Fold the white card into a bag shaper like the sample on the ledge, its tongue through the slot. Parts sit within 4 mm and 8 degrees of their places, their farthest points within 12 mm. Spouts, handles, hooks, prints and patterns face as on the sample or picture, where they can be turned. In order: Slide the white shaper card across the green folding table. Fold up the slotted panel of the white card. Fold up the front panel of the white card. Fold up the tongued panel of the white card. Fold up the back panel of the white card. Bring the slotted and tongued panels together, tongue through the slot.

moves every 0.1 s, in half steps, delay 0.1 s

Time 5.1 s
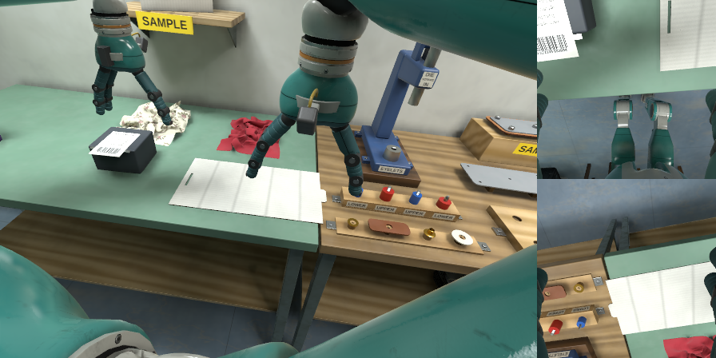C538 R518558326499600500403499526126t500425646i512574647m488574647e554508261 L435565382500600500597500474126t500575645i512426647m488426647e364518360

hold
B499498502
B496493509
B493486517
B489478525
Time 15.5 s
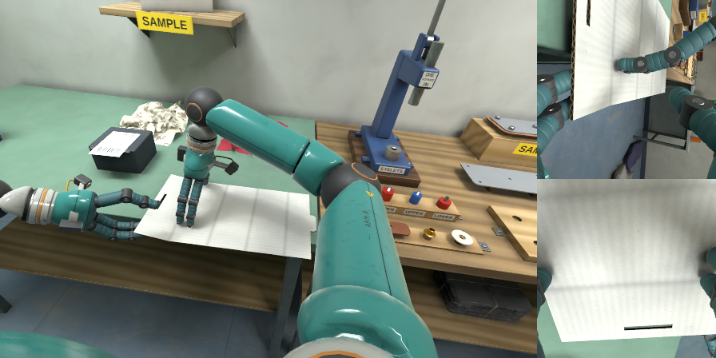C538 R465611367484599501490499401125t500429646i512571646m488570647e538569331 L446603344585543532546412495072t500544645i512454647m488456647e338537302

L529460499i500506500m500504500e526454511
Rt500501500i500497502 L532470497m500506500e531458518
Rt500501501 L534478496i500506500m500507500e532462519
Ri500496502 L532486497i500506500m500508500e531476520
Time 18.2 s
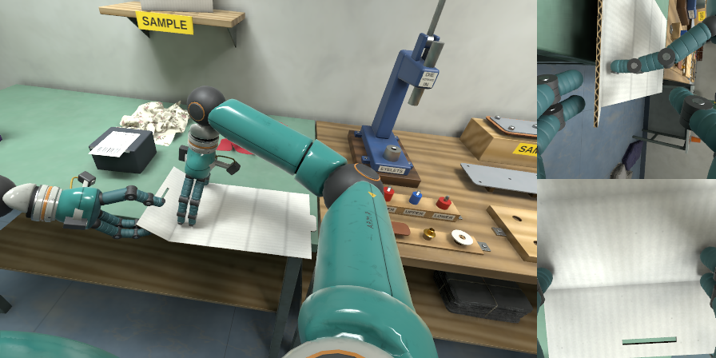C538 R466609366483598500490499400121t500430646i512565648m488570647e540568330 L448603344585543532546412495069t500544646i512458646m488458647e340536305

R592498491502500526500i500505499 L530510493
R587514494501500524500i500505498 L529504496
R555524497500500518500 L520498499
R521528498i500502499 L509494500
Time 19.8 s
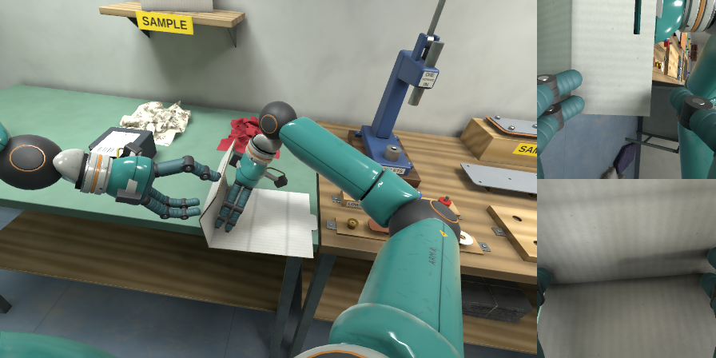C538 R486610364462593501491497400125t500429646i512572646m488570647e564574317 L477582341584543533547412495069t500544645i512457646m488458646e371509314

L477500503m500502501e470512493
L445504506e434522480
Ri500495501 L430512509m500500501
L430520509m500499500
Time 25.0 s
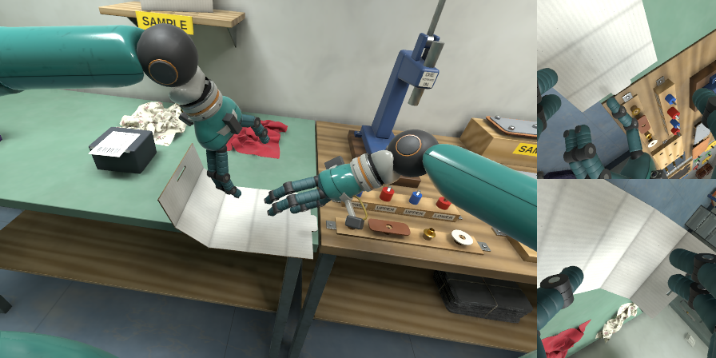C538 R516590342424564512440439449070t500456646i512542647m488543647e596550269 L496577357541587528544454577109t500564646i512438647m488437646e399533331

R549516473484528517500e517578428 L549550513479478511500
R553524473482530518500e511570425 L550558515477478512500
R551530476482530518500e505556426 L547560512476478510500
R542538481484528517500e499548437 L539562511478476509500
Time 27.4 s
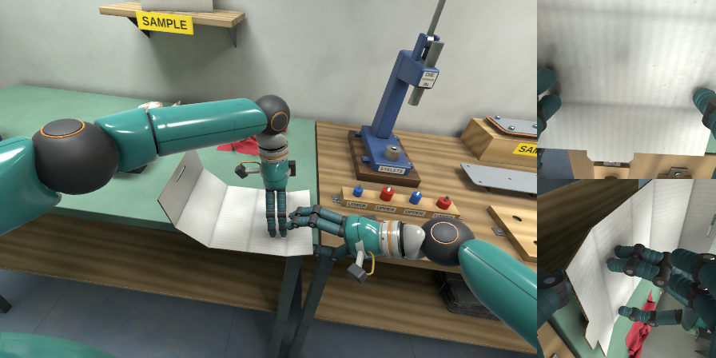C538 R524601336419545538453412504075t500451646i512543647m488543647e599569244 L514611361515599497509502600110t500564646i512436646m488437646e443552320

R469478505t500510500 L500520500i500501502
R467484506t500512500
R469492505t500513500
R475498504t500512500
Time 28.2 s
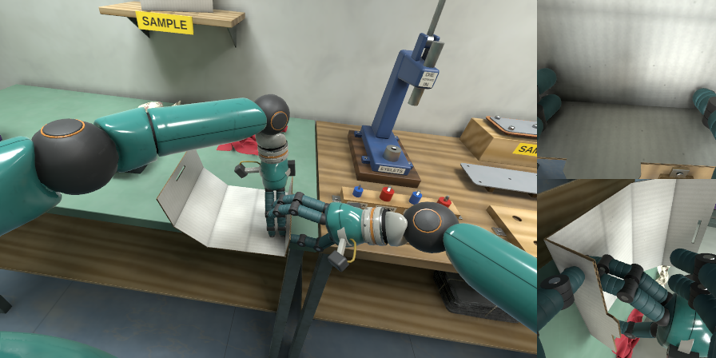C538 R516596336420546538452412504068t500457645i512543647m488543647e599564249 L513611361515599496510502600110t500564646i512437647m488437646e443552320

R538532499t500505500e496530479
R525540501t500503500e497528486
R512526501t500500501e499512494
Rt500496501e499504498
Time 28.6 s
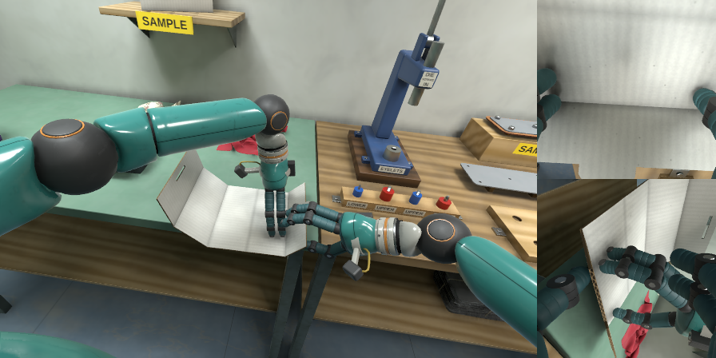C538 R523602336419545538453412503063t500462645i512543647m488543647e599569245 L513611361515599496510502600110t500564646i512437646m488437646e443552320

Rt500494500
hold
hold
hold
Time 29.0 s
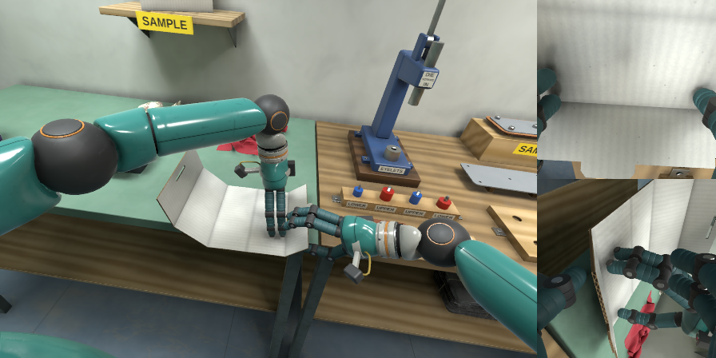C538 R523603336419545538453412504068t500457646i512543647m488543647e598570244 L513611361515599496510502600110t500564646i512437646m488437646e443552320

R502502504
hold
hold
R501504502 L496502500503498496500
R501506502 L485486501502500495500i500502501
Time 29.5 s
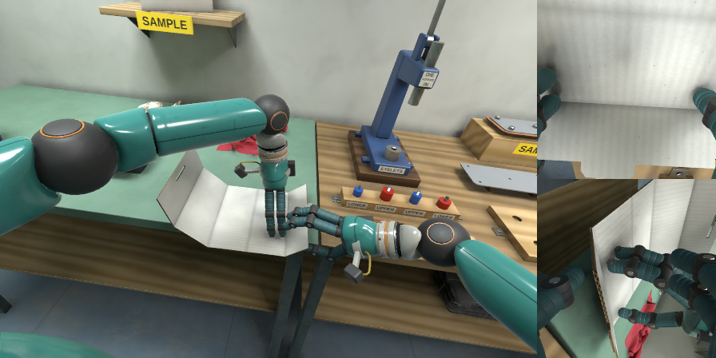C538 R523603336419545538453412504069t500456645i512543647m488543647e598570245 L513611361515599497510502600110t500564646i512437646m488437646e443552320

R496504500500502500500 L458478506500500487500
R490502498 L434478507498500479500i500499500
R487500500 L417494509496500475500e355512547
R486498503 L417510509496500475500i500499499e363522530
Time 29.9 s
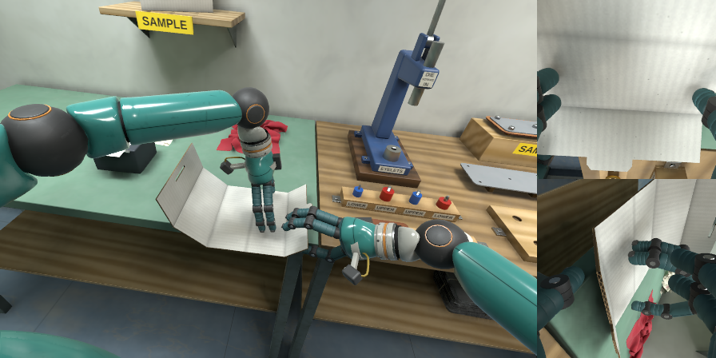C538 R523604336419545539453412504069t500456645i512543647m488543647e598570245 L506608361524597496509502600109t500564646i512438647m488437646e425552329

R489496501 L437524505495500482500
R494494501 L467528501497500490500
R494484501 L491522500
R489466501 L497516499
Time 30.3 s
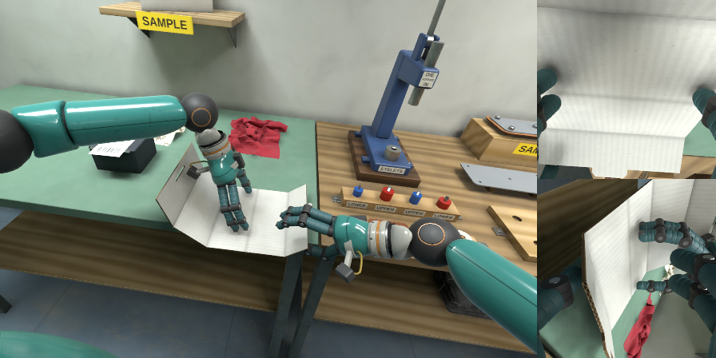C538 R520603336420545539453412504069t500456645i512543647m488543647e599569246 L493611363537593494509503600110t500564646i512437646m488437646e404556333

R476450501e503462514 Li500500501
R463438503
R451436505
R443442507
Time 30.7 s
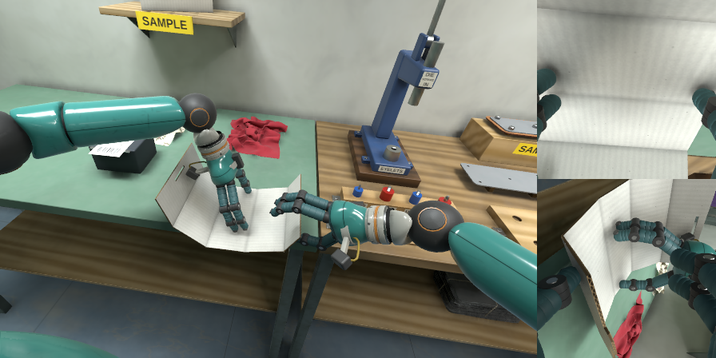C538 R516593336420545539452412504072t500453645i512543647m488543647e599562249 L493611363537593494509503600110t500564646i512436646m488437646e404557333

R436454506t500504500 Li500501501
R431466506t500505500
R434482507 L501516497500500500500
R440494506 Lt500501499
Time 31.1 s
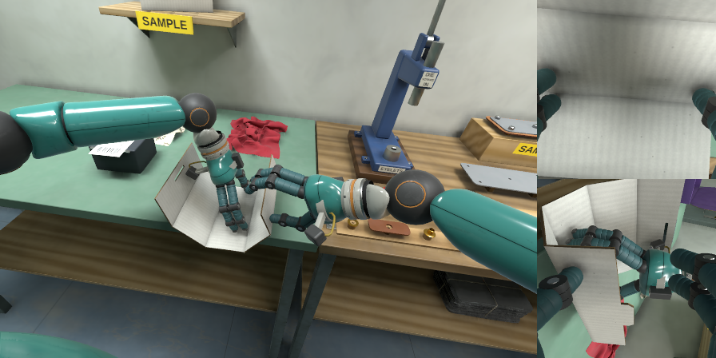C538 R504583338420546539452413504069t500457645i512543647m488543647e598550258 L493611363537593493510503599110t500564646i512437646m488437646e404557333

R457500504t500499501
R480502501
R513502498t500496501
R547504496t500495501e522562455
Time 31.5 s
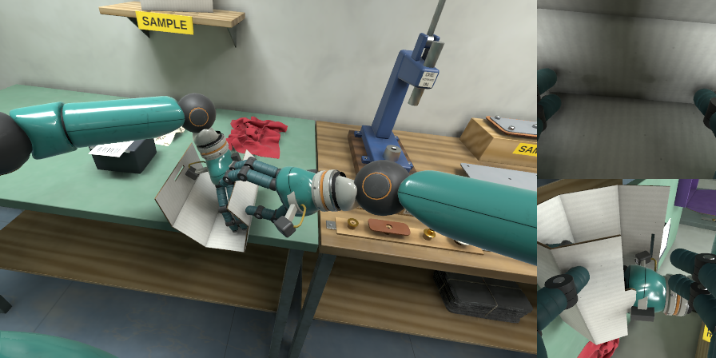C538 R495581339420546539452412504065t500461645i512543647m488543647e595539266 L493611363538592493510504599110t500565645i512437647m488437646e404557333

R570510496t500494501e525578438 Lt500499501
R576518495e516578440
R570520496t500496500e513568446
R563518497t500497500i500502500m500502500e504556455
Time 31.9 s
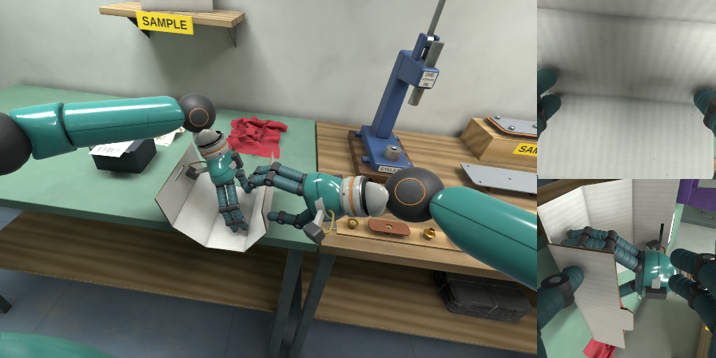C538 R507583337420545539452412504071t500455646i512543647m488543647e599553255 L493611363538592493510504599110t500565645i512437647m488437646e404557333

R553514498504494495500t500491499i500511500m500510500e500542473 L499506498
R539506502513482491500t500489499i500513500m500513500e499530494 L497492499t500498500i500501501m500501500
R531504504520476486500e500518504 L495472498i500501500m500502500
R528502506521474485500 L495448498t500488502i500509501m500509502
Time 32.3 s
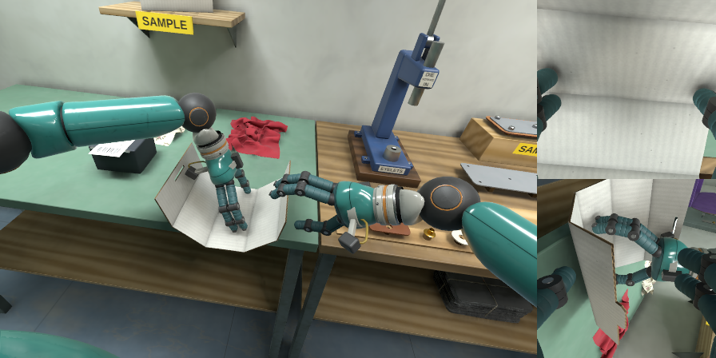C538 R518585337419546536450413497087t500447646i512551647m488551647e599563249 L492611362537593493510504599109t500564646i512437647m488437646e404556333

R527502509521472485500 L492440497t500479502i500516502m500517502
R524506512521472485500 L490438498t500499500i500499500m500501500
R523510515523472484500 L487444500t500496500i500504500m500505500e490464498
R522508516523472484500 L482444500t500510498i500495498m500493498
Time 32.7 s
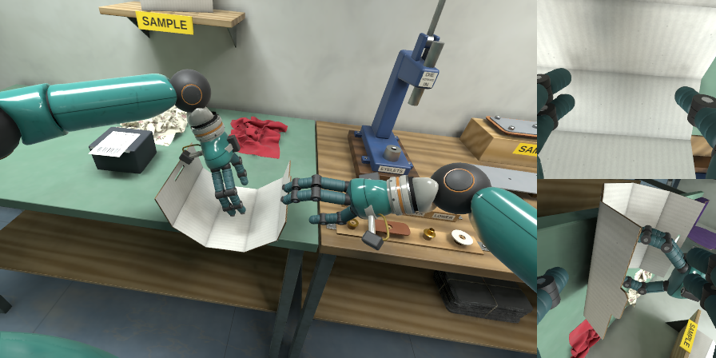C538 R524586338418550527444422473096t500443645i512555647m488556647e599565253 L490599362537593494510503599084t500550647i512447649m488449648e402551333

R520508517521472485500 L479444499
R519510520521474485500 L476446501501502497500i500496499m500495499
R517512520521474485500 L471448501502502495500
R514512522521474485500 L467452501501502493500
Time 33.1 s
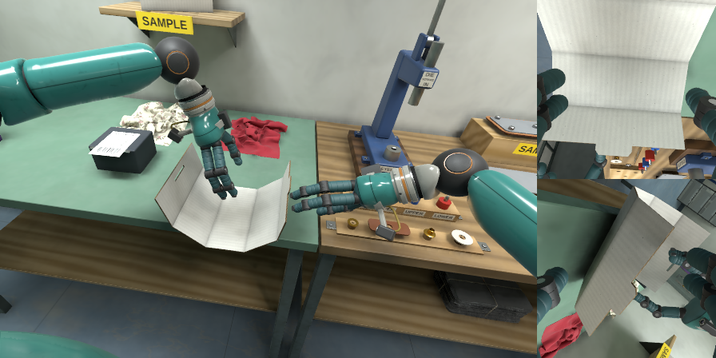C538 R528588342419555519444435449096t500443645i512556647m488556647e598564260 L486587362538592494510503599099t500559646i512443647m488443646e398544333

R512510523521472485500 L463454503503502492500
R512510523521472485500 L459460503501504493500e455484491
R510510524523474484500 L454464506501504493500
R506510526523474484500 L450468508502502495500
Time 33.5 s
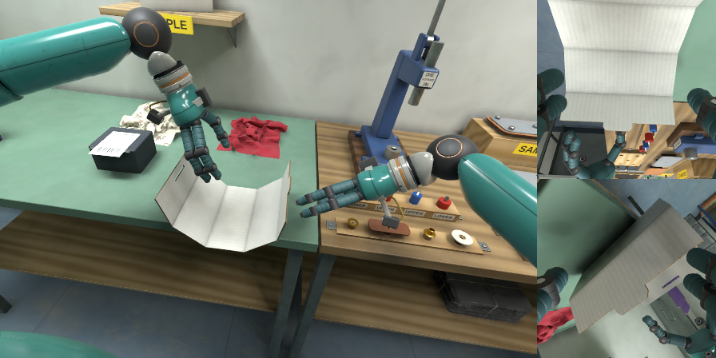C538 R531591346422562512450451429096t500443645i512556647m488556647e597563268 L478577363543590494512501599100t500559645i512443647m488442646e390541332

R505512527521474485500 L446480508502502495500
R503508528521474485500 L444484509501502493500
R500508527521474485500 L442492509501502493500
R498508528521472485500 L442498509501504493500
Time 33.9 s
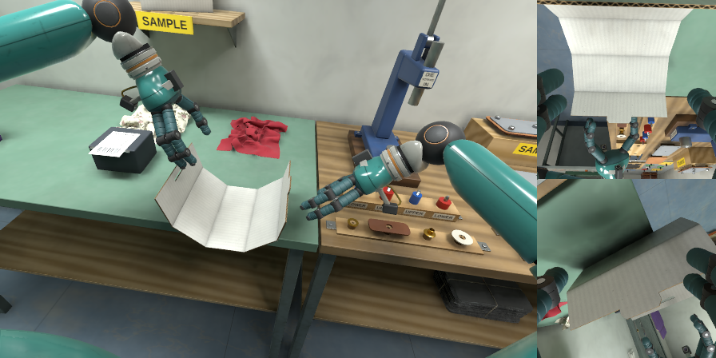C538 R532593352428569508461469413096t500443645i512556647m488556647e594564276 L467572365547588495513499599100t500559645i512443647m488442646e379541330

R496506527521472485500 L443508511502504495500e452510484
R493504526521474485500 L446520512502502495500
R490504525523474484500 L454532510501502493500
R486502525523474484500 L464544509501502493500
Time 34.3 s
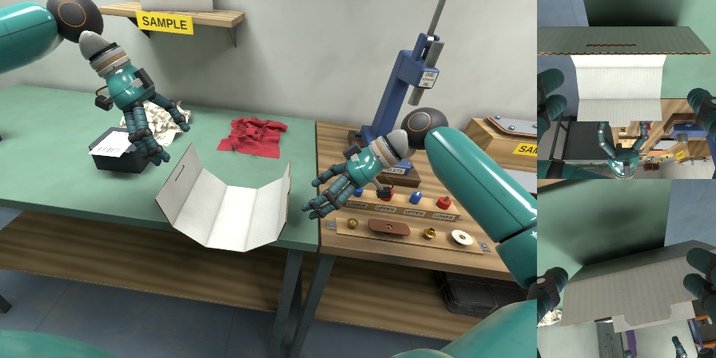C538 R531594357435575505478488403096t500443645i512556647m488556647e591567284 L455573367551586495515497599100t500559645i512443647m488442646e368544327

R482500523520476487500 L481552507501502493500
R480498519517478489500 L496556505504502494500
R482496514512484492500 L507550501502502495500
R486496507 L509536500502502495500
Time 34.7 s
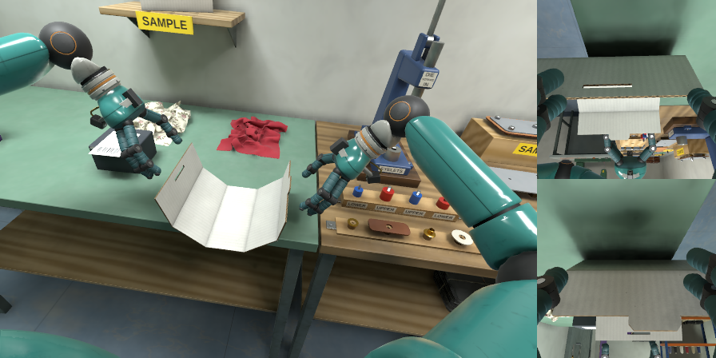C538 R528595362441581506496504400096t500443645i512556647m488556647e587569291 L451584368556583495517495598100t500559645i512443647m488442646e363552325

R490498503 L509520500
hold
hold
hold
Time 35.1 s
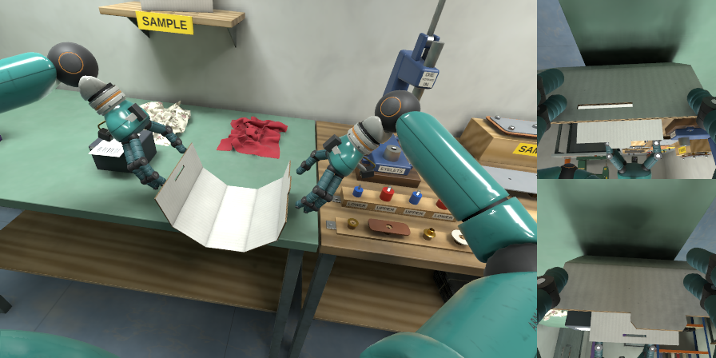C538 R526594363443582506499506400096t500443645i512556647m488556647e586569294 L452589368557582495518494598100t500559645i512443647m488442646e362555325

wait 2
R499500498
L499500498
Le497494499
L500500500
hold
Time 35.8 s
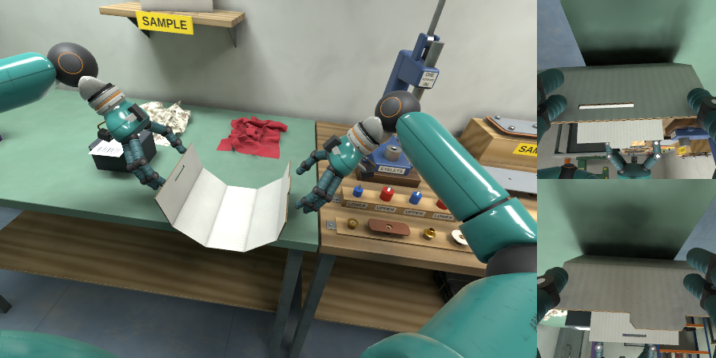C538 R526594363443582506499506400096t500443645i512556647m488556647e586569293 L452589368557582495518494598100t500559645i512443647m488442646e362555324

hold
R491498500 L502500499500502500500
R477496498500502500500 L508498498
R469494500501502502500 L517494498499502498500
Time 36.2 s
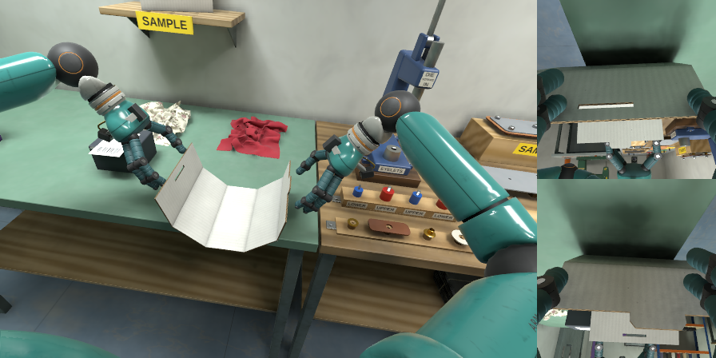C538 R525594363443582506499506400096t500443645i512556647m488556647e586569294 L452589368557582494518494598100t500559645i512443647m488442646e362555324

R471488501503502505500 L528488497499502494500
R472486503502500508500 L534484496500500491500
R472486503500500509500 L536484495500500491500
R470486502501500511500 L534486496498500492500
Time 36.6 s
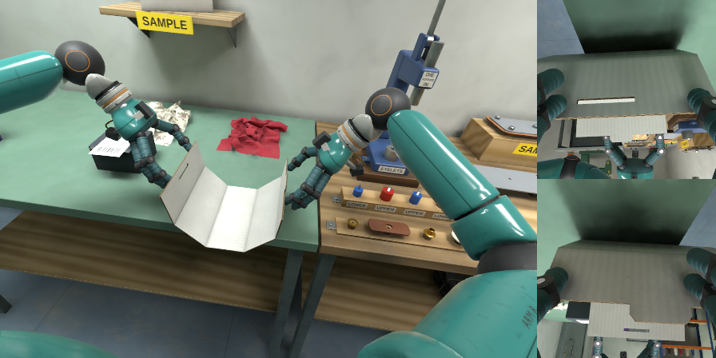C538 R519592363440580507498507400096t500443645i512556647m488556647e585570295 L458586368560579494519494598100t500560645i512443647m488442646e365555326

R468486503502500513500 L534490496498500492500t500499500
R466490504500500513500 L536492495500500491500e512500505
R462492504500500513500e493510508 L536494495500500491500
R460494505501500511500 L537496497500500491500
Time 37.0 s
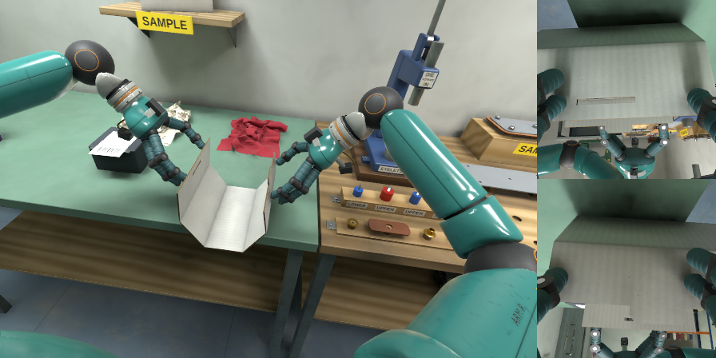C538 R512589364434574507497507400096t500443645i512556647m488556647e583573298 L465584367565576493518493598100t500559645i512443647m488442646e368556327

R458496506501500506500 L535498498498500492500
R457500504 L532500497498500492500
R457502504501502502500m500499500 L532502497
R463502503501502497500 L526502498
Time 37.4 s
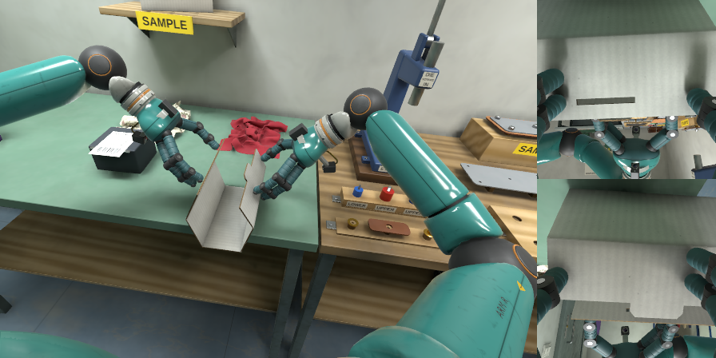C538 R503588365430571507497508400096t500443645i512556647m488557647e580575301 L473583366569572492518493598100t500559645i512443647m488441646e372557329

R472502503499500489500 L519502497
R483502502499500489500 L511502499m500501501
hold
hold
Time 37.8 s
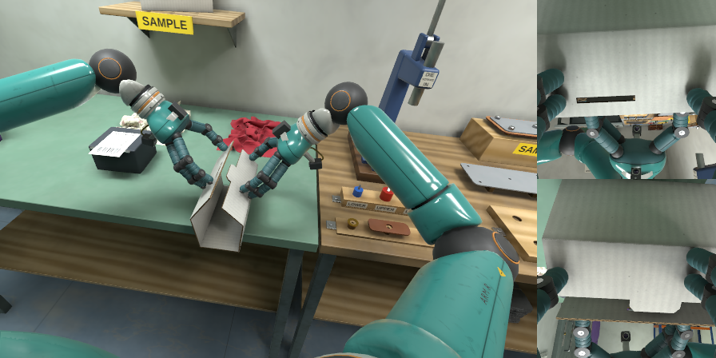C538 R497588365433574507497507400096t500443645i512556647m488556646e576574305 L477583365570571492518493598100t500559645i512443647m488441646e375558330

Lm500502500
R498502501
R495500503500500496500 L502500499
R492500502500500491500 L504500500
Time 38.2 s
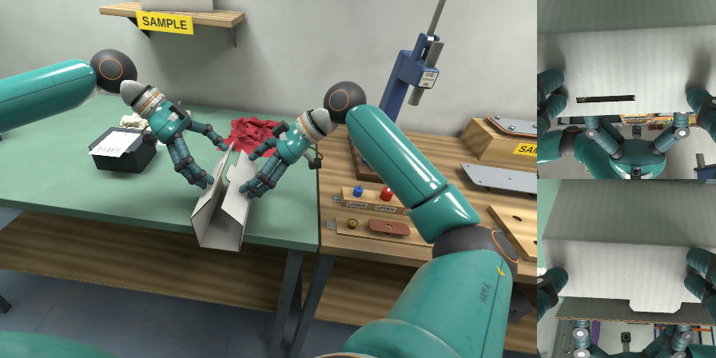C538 R497588365434574507497507400096t500443645i512556647m488556646e576574305 L477584365570571492518493598099t500559645i512443647m488442647e375558330

R492500502500500491500m500498500 L506502499
R492502502501500493500 L506502499
R494502501500502496500 L506502499
R494500501499502494500 L505502502
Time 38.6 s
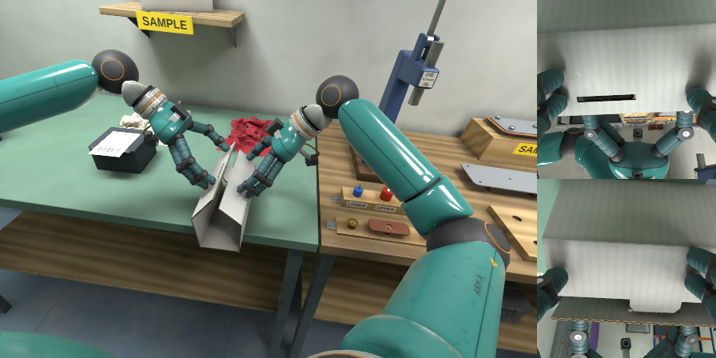C538 R496588366438578507498507400096t500443645i512556647m488557646e574573308 L478584365570571492518493598099t500559645i512443647m488443647e376558330

R494500501499500489500m500498501 L505500502
R496500500499500489500m500498501 L506500499
R502500499500502496500 L508502498
R504500500501502502500 L511504499
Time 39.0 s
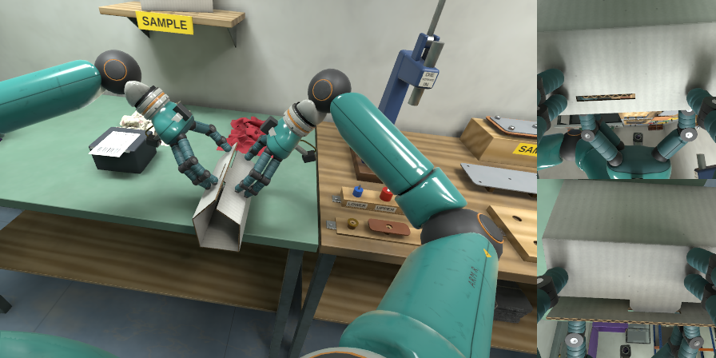C538 R495588366443582506499506400096t500443645i512556647m488556646e573571310 L479584365570571492518493598099t500559645i512443647m488442647e377558330

R504500500502500504500 L509502500
L504502500m500500501
hold
hold
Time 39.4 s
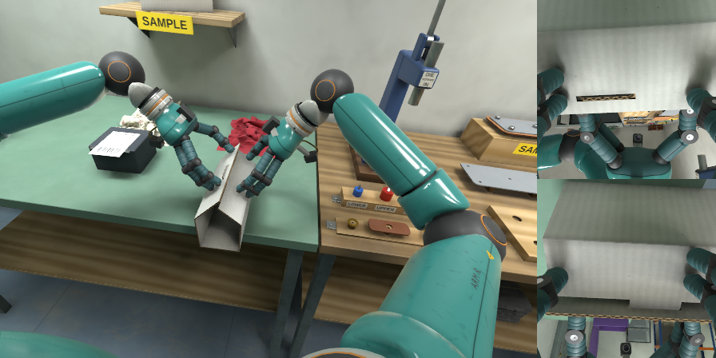C538 R495588366442581506498506400096t500443645i512556647m488556647e573571309 L480584365570571492518493598099t500559645i512443647m488442647e378558330

Lm500500499
hold
R498504501502500508500 L502500499
R498506501503500519500 L503500501500498500500m500499500
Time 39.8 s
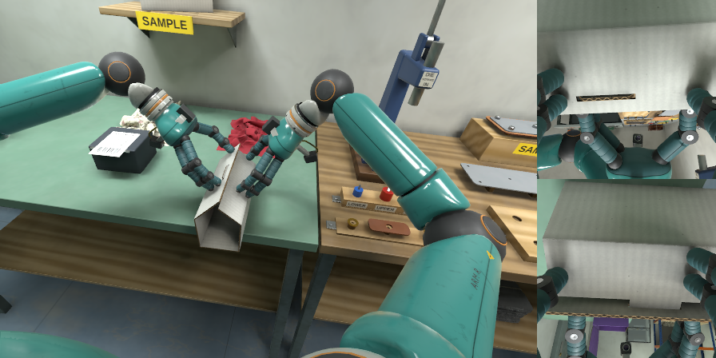C538 R495588366442581506498507400096t500443645i512556647m488556647e573571309 L480584365570571492518493598099t500559645i512443647m488442646e378558330

R500504500502500521500 L504500500
R498502501503500514500 L506502499
R498502501502500508500m500499500 L508502498
R500502500501502506500 L509504500
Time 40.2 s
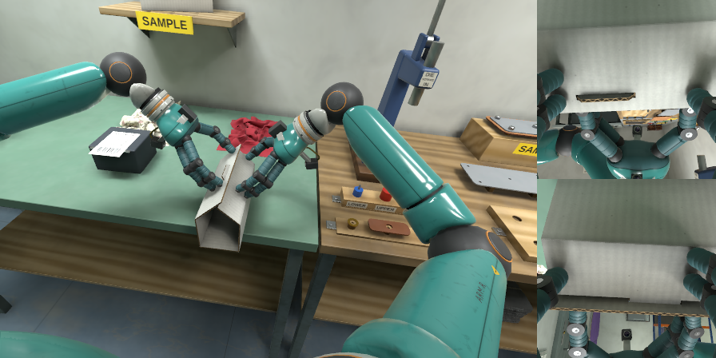C538 R495588366432573507498508400096t500443645i512556647m488556647e575575306 L481584365570571492518493598100t500559645i512442647m488441646e378558331

R500504500 L511506499501500502500i500499500
R496508500501500502500 L511508499
R494508501m500501500 L509510500
R492510502 L509510500
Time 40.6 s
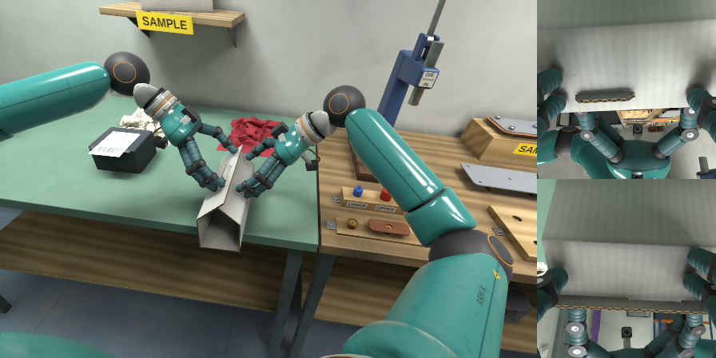C538 R495588366430571507498507400096t500443645i512556646m488555647e576576305 L482584365569572492518493598100t500559645i512441646m488441646e380558331

R495510507 L509510504
R496508513 L509508513t500501500m500501500
R499506530 L510508529i500502500e514498502
R501506547i500497501 L509508545i500504501
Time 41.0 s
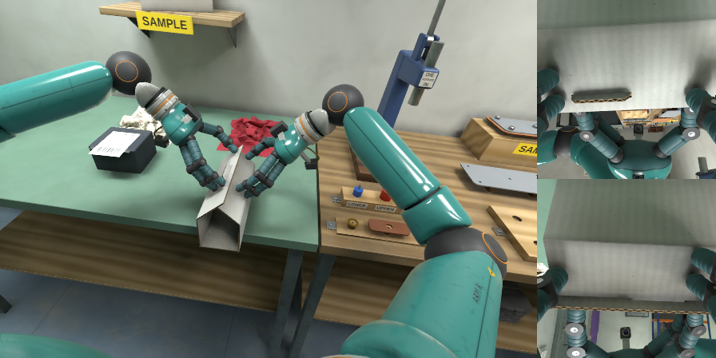C538 R495588367430572506498506400099t500443645i512559646m488558646e575576306 L483584366569572492519493598102t500558645i512439646m488440646e381558331

R503506555i500496501 L509506554m500503501
R503506555i500495501m500497500 L509506556i500505502
R502504544 L508504546t500501501m500503501
R499504530t500503501m500496501 L504504529i500506501
